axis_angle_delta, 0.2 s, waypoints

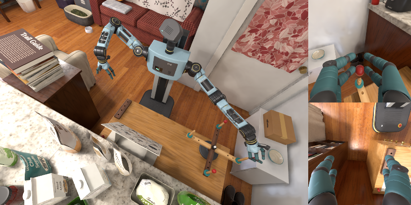R 322 -426 932, 0 0 -100, 0 100 0, 112, tips 19 -66 131, 19 66 131, -19 66 131, -19 -66 131. L 548 805 951, 40 73 -56, 88 -48 0, 18, tips 19 17 131, 19 -17 131, -19 -17 131, -19 18 131. Base. Camera 984 130 1831, -53 -9 -84, -35 93 12

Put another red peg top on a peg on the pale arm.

right position: 0.0 0.0 0.0
left position: -0.5 -0.7 -1.0; gripper: 1.8; thumb: 0.0 0.0 0.0; index: 0.0 0.0 0.1; middle: 0.0 1.1 -0.4; ring: 0.0 -1.3 -0.4
